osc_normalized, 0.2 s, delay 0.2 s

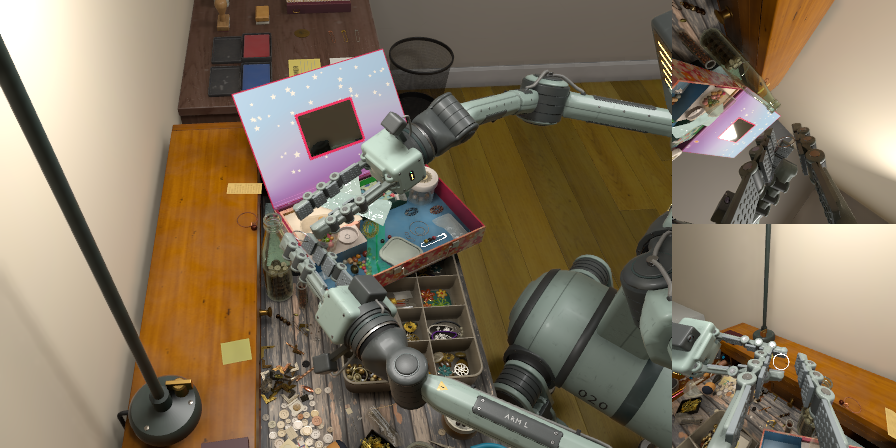R 503 454 249, 29 92 -26, 94 -33 -12, 36. L 498 491 218, 94 -34 -8, 34 80 50, 26. Camera 141 878 856, 41 -53 -75, -78 -62 1

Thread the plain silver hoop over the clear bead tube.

[0.007, 0.038, -0.023, 0.000, 0.000, 0.000, 0.38, 0.000, 0.000, 0.000, 0.000, 0.000, 0.000, 0.70]
